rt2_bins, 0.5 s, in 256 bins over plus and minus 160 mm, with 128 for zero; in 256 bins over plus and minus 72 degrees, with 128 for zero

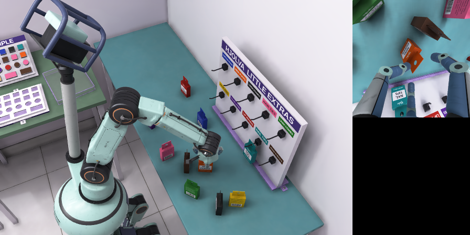R 416 -124 952, 17 30 -94, 46 82 34, 63, tips 0 -10 147, 47 28 147, -47 27 147. Base. Camera -35 -839 2231, 26 59 -76, 91 -42 -2

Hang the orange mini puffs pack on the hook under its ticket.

0 124 128 98 128 128 129 141 128 128 128 128 128 128 128 128 128 128 128 128
